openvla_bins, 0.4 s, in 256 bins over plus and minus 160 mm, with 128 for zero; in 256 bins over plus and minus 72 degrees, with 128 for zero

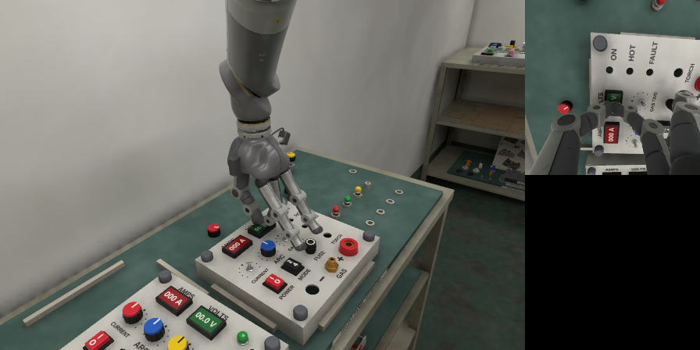R -3 83 716, 6 88 46, 77 26 -59, 0, tips 0 -10 174, 30 110 169, 0 7 177, -30 114 166. Base. Camera 501, -5 -88 -48

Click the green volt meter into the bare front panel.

128 123 125 128 128 128 0 128 128 128 128 126 129 128 128 128 128 126 129 128 128 128
